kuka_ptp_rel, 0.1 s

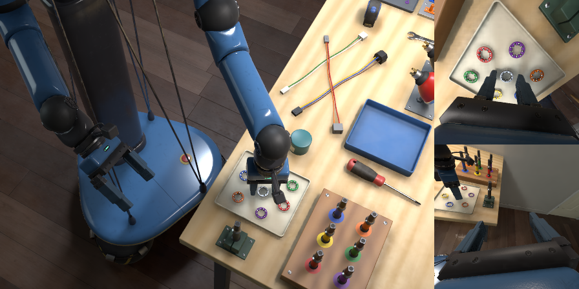R joints 13 -37 126 35 -38 111, 388 -207 189, 83 17 -53, 41 -83 38, 94. L joints -19 20 61 0 -80 159, 522 60 25, 1 -1 -100, -65 -76 0, 43. Torso joints 801. Base. Camera 841 -394 1179, -37 34 -87, 67 74 1

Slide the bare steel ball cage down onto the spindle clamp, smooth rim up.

L: PTP_REL {A1 -0.02, A2 0.17, A3 -0.86, A4 0.00, A5 0.69, A6 0.02}
